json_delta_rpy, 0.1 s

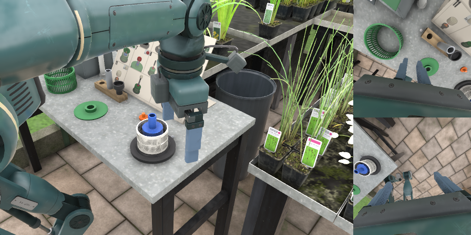R 397 -273 1077, 0 0 -100, 0 -100 0, 110. L 246 421 923, 0 -1 -100, 75 -66 1, 24. Base. Camera 249 -663 1409, 28 76 -58, 94 -33 2

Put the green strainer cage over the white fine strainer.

{"left": {"position": {"x": -5.6, "y": 10.9, "z": -12.8}, "rotation": {"roll": 0.0, "pitch": 0.1, "yaw": 1.2}}}
